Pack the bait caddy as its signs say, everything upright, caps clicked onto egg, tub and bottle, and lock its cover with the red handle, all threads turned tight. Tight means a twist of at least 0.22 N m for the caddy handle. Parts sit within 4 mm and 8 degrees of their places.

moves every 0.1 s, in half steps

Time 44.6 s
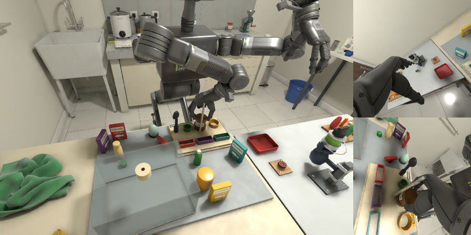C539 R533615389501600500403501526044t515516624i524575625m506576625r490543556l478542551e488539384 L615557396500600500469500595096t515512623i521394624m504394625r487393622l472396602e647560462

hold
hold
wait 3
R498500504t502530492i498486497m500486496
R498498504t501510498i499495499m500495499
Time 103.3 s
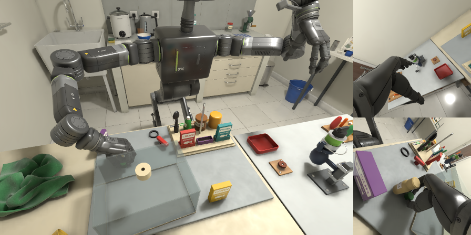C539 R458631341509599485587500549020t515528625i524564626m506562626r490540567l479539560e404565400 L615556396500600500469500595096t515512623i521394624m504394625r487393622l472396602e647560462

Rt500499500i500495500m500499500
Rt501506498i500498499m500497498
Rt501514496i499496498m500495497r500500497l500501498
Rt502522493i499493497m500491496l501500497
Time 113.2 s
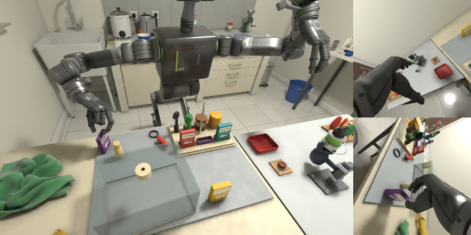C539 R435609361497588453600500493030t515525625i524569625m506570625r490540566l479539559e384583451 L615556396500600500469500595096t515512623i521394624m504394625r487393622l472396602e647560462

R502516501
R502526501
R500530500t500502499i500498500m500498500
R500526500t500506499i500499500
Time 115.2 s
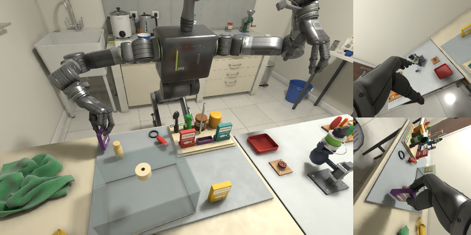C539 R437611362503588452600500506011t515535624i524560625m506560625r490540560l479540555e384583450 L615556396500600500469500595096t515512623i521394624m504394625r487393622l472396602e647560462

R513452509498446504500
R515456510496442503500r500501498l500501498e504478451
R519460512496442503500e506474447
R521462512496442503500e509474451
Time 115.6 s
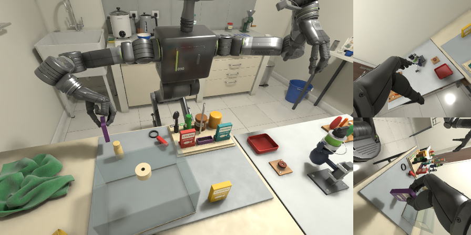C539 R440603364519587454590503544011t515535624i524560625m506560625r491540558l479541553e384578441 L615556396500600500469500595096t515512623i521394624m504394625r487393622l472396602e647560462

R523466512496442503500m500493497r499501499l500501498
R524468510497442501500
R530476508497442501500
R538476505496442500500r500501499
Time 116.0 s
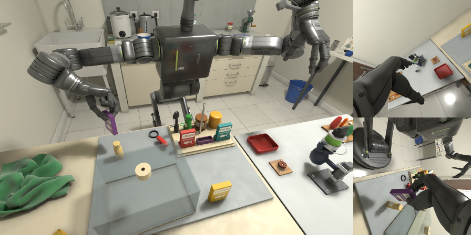C539 R445597366535586463566505575011t515535624i524560625m507560625r490541557l478542551e387570430 L615556396500600500469500595096t515512623i521394624m504394625r487393622l472396602e647560462

R544480506496442500500
R546484507496442500500
R552488508496442500500
R559492512496442500500
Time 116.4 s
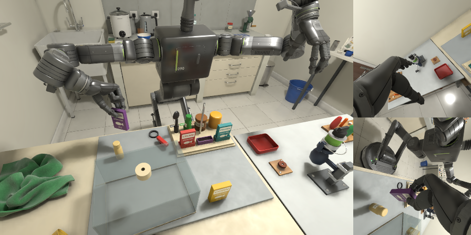C539 R455594367548585477531508595011t515535624i524560625m507560625r490542556l478542551e392562419 L615556396500600500469500595096t515512623i521394624m504394625r487393622l472396602e647560462

R565494517496442498500
R568494520496442498500
R570496526496442498500
R572494531497442496500e552464445
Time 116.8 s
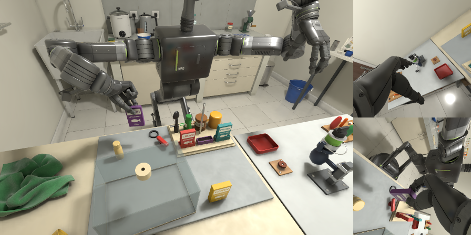C539 R468593372554584496491510599011t515535624i524560625m507560625r490542556l478542551e400555407 L615556396500600500469500595096t515512623i521394624m504394625r487393622l472396602e647560462

R572494536497442496500t502515494i498492497r500501499
R571492537497442496500
R570492544497442496500
R565490544498444495500
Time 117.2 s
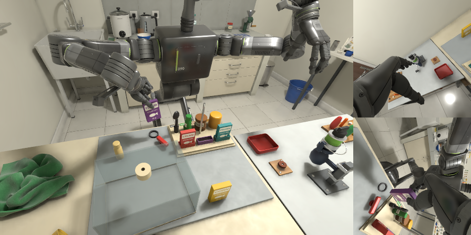C539 R483592379553583517453512587011t515534624i524560625m507560625r490543556l478542551e412549397 L615556396500600500469500595096t515512623i521394624m504394625r487393622l472396602e647560462

R562490546498444495500
R558490549498442495500e568472462
R555492547500442496500
R552490544500442496500
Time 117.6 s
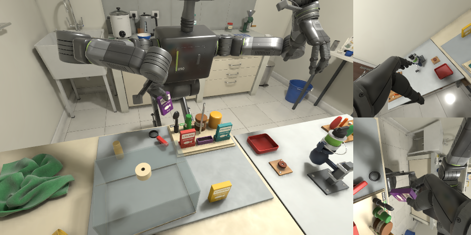C539 R494590389545582536423515562011t515535624i524560625m507560625r490543556l478542551e425544389 L615556396500600500469500595096t515512623i521394624m504394625r487393622l472396602e647560462

R550492538500442496500
R552492535500442496500e583478472
R551494528502442496500e590466480
R549496518502442496500e592456490
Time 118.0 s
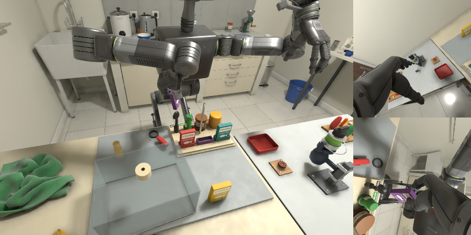C539 R504589396530580552405517527011t515535624i524560625m507560625r490543556l478542551e441540383 L615556396500600500469500595096t515512623i521394624m504394625r487393622l472396602e647560462

R546498507502442496500e592452499
R542500501502442496500e588450508
R540496491502444496500e585454513
R539490479502442496500e583460517
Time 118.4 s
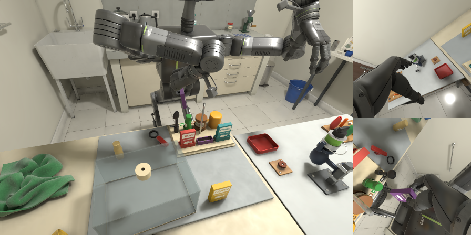C539 R512589397508579561402519489011t515535624i524560625m507560625r490543556l478542551e459530384 L615557396500600500469500595096t515512623i521394624m504394625r487393622l472396602e647560462

R537486462502442496500e579462521
R530488444504442497500e574464526
R527494424504442497500e571474524
R524506411504442497500e565496512
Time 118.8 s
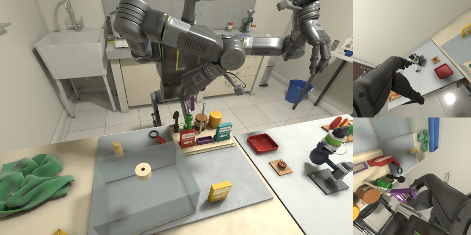C539 R518587386485577562415521452011t515535624i524560625m507560625r490543556l478542551e474524388 L615556396500600500469500595096t515512623i521394624m504394625r487393622l472396602e647560462

R529514416504442497500e559508507
R533516429504440497500e556514504
R540514451503440499500
R545514464503440499500
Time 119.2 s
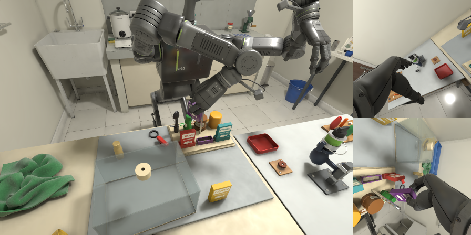C539 R524590371462576553440524423011t515535624i524560625m507560625r490543556l478542551e485526389 L615556396500600500469500595096t515512623i521394624m504394625r487393622l472396602e647560462

R549514478503442499500
R552514486503442499500
R553514493503442499500e531522500
R549516500502440501500e519534489
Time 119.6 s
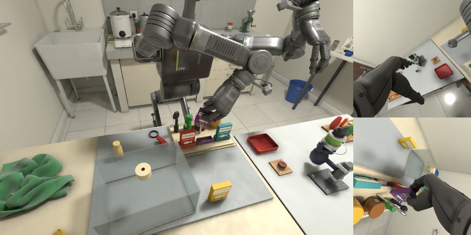C539 R534593367443574536475526407011t515535624i524560625m507560625r490543556l478542551e493529390 L615556396500600500469500595096t515512623i521394624m504394625r487393622l472396602e647560462

R541522503504442502500e509542482
R530532497504442502500e500536482
R517544493502450501500e498518490
R507556495502460501500e499514493
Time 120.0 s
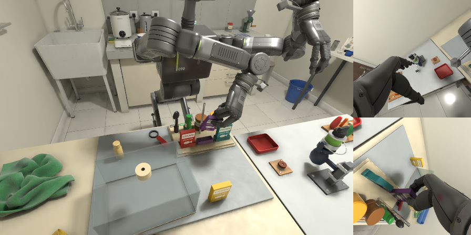C539 R541599365433573513512528405011t515535624i524560625m507560625r490543556l478542551e494536387 L615556396500600500469500595096t515512623i521394624m504394625r487393622l472396602e647560462

R501550498502474501500t503515496m499492497e501514494
R498528499
hold
hold
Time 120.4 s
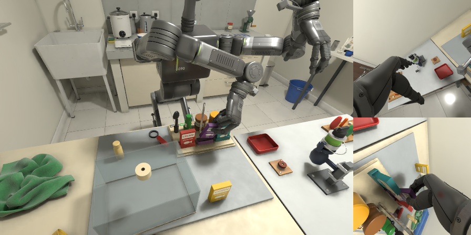C539 R541606364431572506523529407011t516534624i524560625m506559625r490543556l478542551e494537386 L615556396500600500469500595096t515512623i521394624m504394625r487393622l472396602e647560462

hold
hold
hold
R495498502t501516494m499494497
hold
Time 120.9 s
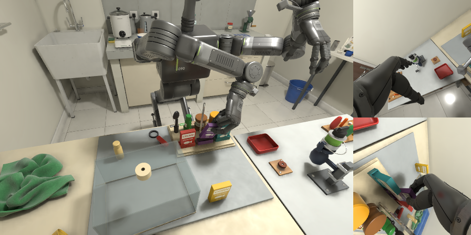C539 R541606364431572506522529407011t516534624i524560625m506560625r490543556l478542551e494537386 L615556396500600500469500595096t515512623i521394624m504394625r487393622l472396602e647560462

R495498502
hold
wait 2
R497500501500498500500
R496504500502496501500
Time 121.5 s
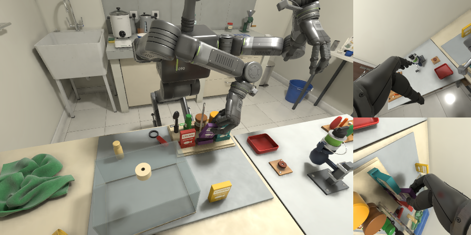C539 R541606364431572505523529407011t516534624i523561625m505560625r490543556l478542551e493537386 L615556396500600500469500595096t515512623i521394624m504394625r487393622l472396602e647560462

R495508502504496500500t500515495
R496510500506496501500
R499506497504496500500
R503502495
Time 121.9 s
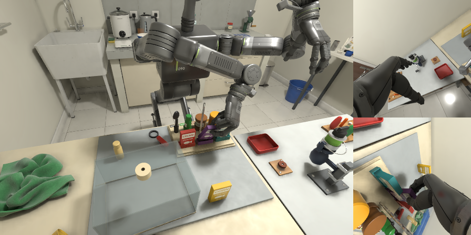C539 R541608364431572506525532409011t515534624i523560625m505560625r490543556l478542551e493539385 L615556396500600500469500595096t515512623i521394624m504394625r487393622l472396602e647560462

R505500494
R505502498496500498500
R502504505492500498500
R499502511489498495500
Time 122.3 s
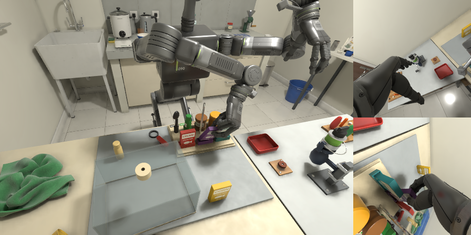C539 R542609363431572503526529408011t515535624i523560625m505560625r490543556l478542551e494539386 L615556396500600500469500595096t515512623i521394624m504394625r487393622l472396602e647560462

R493500514488498492500
R491500513487498491500
R489502513485500490500
R490502511487500489500
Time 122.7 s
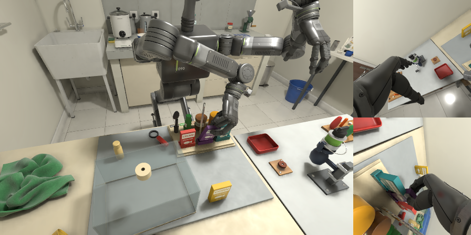C539 R541610366436576496528518406011t515535624i523560625m505560625r490543556l478542551e492537386 L615556396500600500469500595096t515512623i521394624m504394625r487393622l472396602e647560462

R488502510490500488500
R487502509491500487500
R487504509491500487500
R487504507493500487500
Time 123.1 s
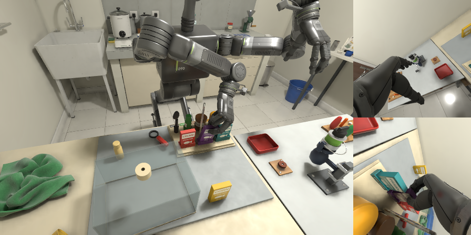C539 R539611367443581490530510405011t515535624i523560625m505560625r490543556l478542551e488535385 L615556396500600500469500595096t515512623i521394624m504394625r487393622l472396602e647560462

R487506504496500487500
R487506503497500487500
R487506503497500487500
R487504503497500487500
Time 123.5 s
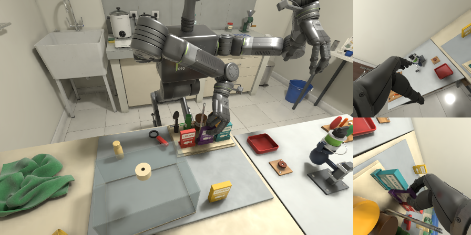C539 R537613367450586488530505405011t515535624i523560625m505560625r490543556l478542551e484535384 L615556396500600500469500595096t515512623i521394624m504394625r487393622l472396602e647560462

R487504504497500487500
R487504503498500490500
R492502503498500495500
hold
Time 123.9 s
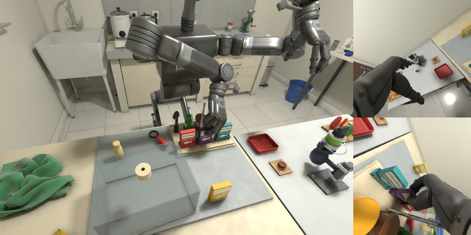C539 R536613368455588487530502405011t515535624i523560625m505560625r490543556l478542551e480535383 L615556396500600500469500595096t515512623i521394624m504394625r487393622l472396602e647560462

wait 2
Rt501511496i499494498m500495498
R497496501t500504499i500498499m500498499
Rt500499500i500501500m500501500
R497494501t500499500i500501500
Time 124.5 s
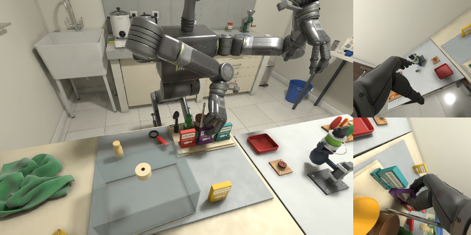C539 R536613368455588487530502405013t515533624i524561625m505561625r490543556l478542551e480535383 L615556396500600500469500595096t515512623i521394624m504394625r487393622l472396602e647560462

R497494501t500499500i500502500m500502500
R497490501t500498500i500502500m500502500
R495468497t500494500i500506500m500506500r500499501l500499501
R487442489500502496500t500497500i500503500m500503500r500499502
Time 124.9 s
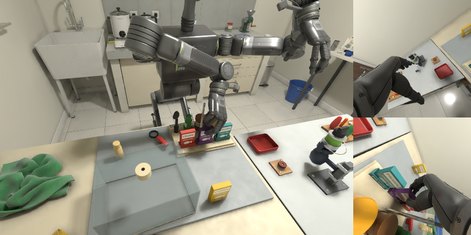C539 R536611367454588487530502405019t515530624i524564625m505564625r490542556l478541551e479534383 L615556396500600500469500595096t515512623i521394624m504394625r487393622l472396602e647560462

R466430465501504489500t500492500i500507500m500507500r500498506l501498505
R443434440504508484500t500489500i500511500m501511500l500500504
R423444421504510479500t500485500i500515500m501515500l500499503
R419454415504510478500i500510500m501510500r500500502l500500502e386500506
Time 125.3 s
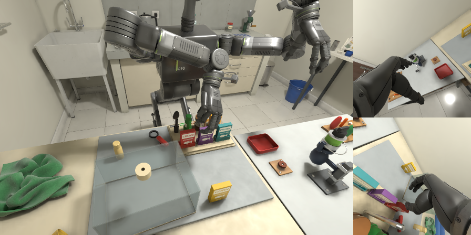C539 R527599357463592491526501403042t515519624i524576625m506576625r490540562l478540555e462530384 L615556396500600500469500595096t515512623i521394624m504394625r487393622l472396602e647560462

R418464414504510478500m500505500r500500502l500500503
R418466412502510479500r500500502l501500502
R416470413502510479500r500500502l501500502
R416472413502510479500r500500502
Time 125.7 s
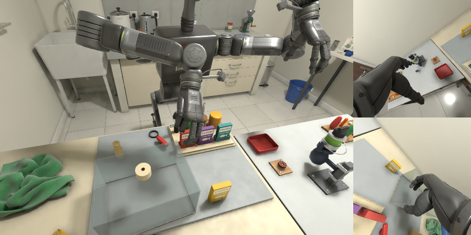C539 R511592340477597495520500402053t515513624i524581625m506581625r490540564l479540558e441533386 L615556396500600500469500595096t515512623i521394624m504394625r487393622l472396602e647560462

R413474410504510479500r500500502l500500501
R415478411504510479500
R417482412502510479500l500499501
R421488416502510479500e461522512
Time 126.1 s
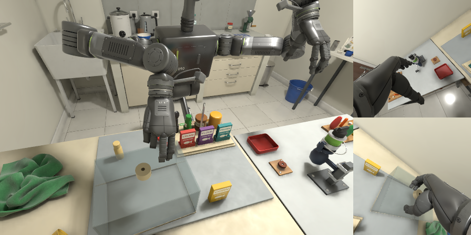C539 R495588322491600499513500401053t515512624i524581625m506581625r490540566l478539559e428540389 L615556396500600500469500595096t515512623i521394624m504394625r487393622l472396602e647560462

R430498429502508483500e472524506
R444506446502506487500e480522504
R470508471500504491500e489518499
R489500490e496506500
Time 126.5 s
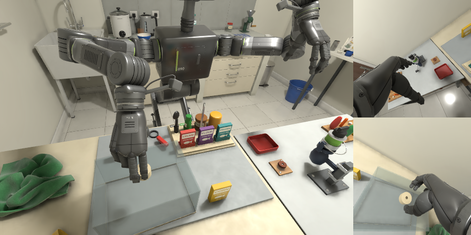C539 R484589311501600500508500400053t515512624i524581625m506581625r490540566l479539560e424544390 L615556396500600500469500595096t515512623i521394624m504394625r487393622l472396602e647560462

hold
R501498503499500502500
hold
R501502503
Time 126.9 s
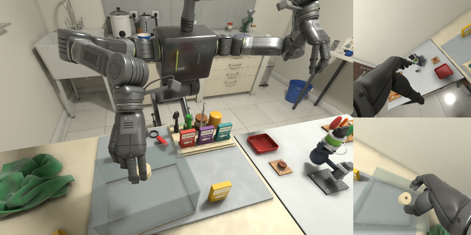C539 R484589311501600500508500400053t515512624i524581625m506581625r490540566l479539560e424544389 L615556396500600500469500595096t515512623i521394624m504394625r487393622l472396602e647560462

R500510504
R502518505
R502524505502502501500
R500526504t500503500i500499500m500499500
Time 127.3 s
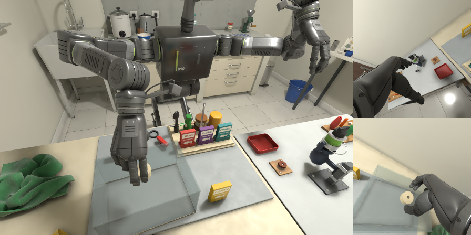C539 R484593311500600500508500400053t515512624i524581625m506581625r490540566l479539560e424545389 L615556396500600500469500595096t515512623i521394624m504394625r487393622l472396602e647560462

R501524503t501511499i500495500m500495499r500500499l500501499
R499518502t500505500m500495500r500500501l501500500
R499510502t500504500i500495500m500496500
Rt500503501i500496501m500496501r500500501
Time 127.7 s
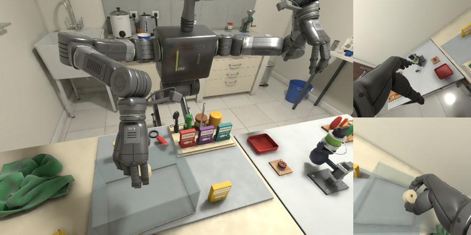C539 R484597311500600501507501400042t515519624i524576625m506576625r490540566l479539560e423546389 L615556396500600500469500595096t515512623i521394624m504394625r487393622l472396602e647560462

Rt500503500i500496500m500496500
Rt500504500i500495500m500496500
Rt500499500i500494500m500495500
Ri500495500
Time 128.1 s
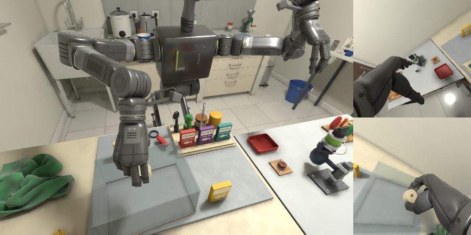C539 R484597311500600501507501400036t515521625i524571626m506572625r490540566l479539560e423546389 L615556396500600500469500595096t515512623i521394624m504394625r487393622l472396602e647560462

Ri500501500m500495500
Rt501517497i499493498m500495498r500500498l500500499
Rt503533490i498486496m500488495r500500497l500500497
Rt503534489i498483495m500486494
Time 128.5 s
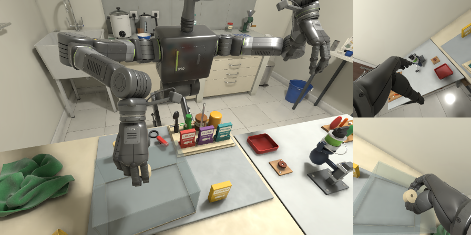C539 R484597311500600501507501400032t515522624i524570625m506570625r490540565l479539559e423546389 L615556396500600500469500595096t515512623i521394624m504394625r487393622l472396602e647560462

Rt503529491i498485496r500500497l501500497
Ri498483496m499485495r500500497l501501497
hold
Rr500500497l500500498
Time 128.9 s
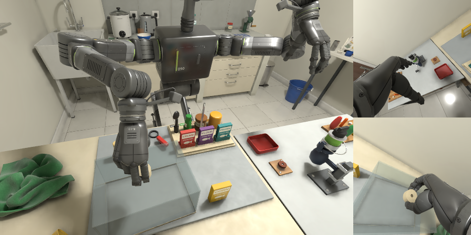C539 R484597311500600501507501400031t515523624i524569626m505569625r490540561l479540555e423546389 L615556396500600500469500595096t515512623i521394624m504394625r487393622l472396602e647560462

R501498503t503530490r500500497l500500498
hold
Ri498485495r500501497l500501498
hold
hold
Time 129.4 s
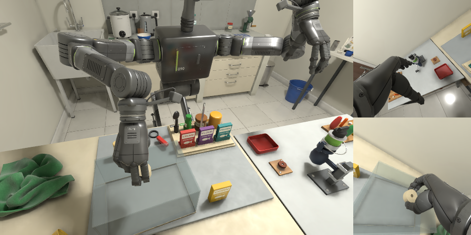C539 R484597311500600501507501400031t515523624i524569625m505569625r491541557l479540552e423546389 L615556396500600500469500595096t515512623i521394624m504394625r487393622l472396602e647560462

R506468510r499501499l500501499
R512436517
R521406530t503531489i497483495m500485494r499501499e508458511
R526396542t503535487i497481494m500483493r500502499
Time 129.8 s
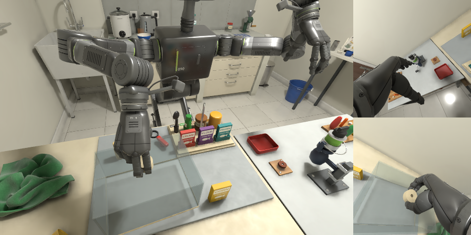C539 R487588314500600501507501400031t515523624i524569625m505569625r490542556l478541551e424543390 L615556395500600500469500595096t515512623i521394624m504394625r487393622l472396602e647560462

R530396553499502502500t504539484i497479493m500481492
R533402555t504540483i497478492m500480491
R536406558500502500500
R538410559
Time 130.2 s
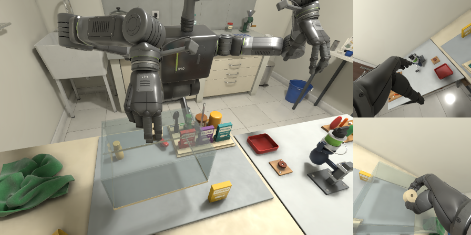C539 R493569324500600500506501400030t515523624i524569625m505569625r490543556l478541551e426534392 L615556396500600500469500595096t515512623i521394624m504394625r487393622l472396602e647560462

R538410563
R537414565500502500500e525452517
R540420572e526450520
R543428575e528452521
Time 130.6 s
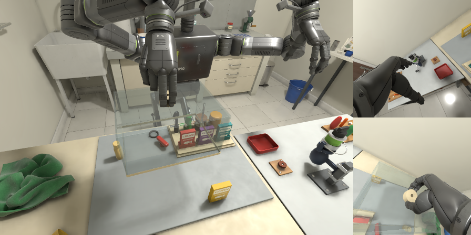C539 R501553336500600500505500400030t515523624i523569625m505569625r490543556l478541551e431525396 L615556396500600500469500595096t515512623i521394624m504394625r487393622l472396602e647560462

R548446582
R552466588
R555490592500502500500
R556506593500502500500
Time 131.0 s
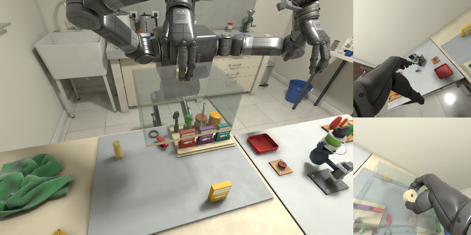C539 R511546353500600500504500400030t515523624i523569625m505569625r490543556l478541551e436518399 L615556396500600500469500595096t515512623i521394624m504394625r487393622l472396602e647560462

R556526588502504501500
R558540580e541478503
R557554573500504500500e547480501
R556560568e553484497
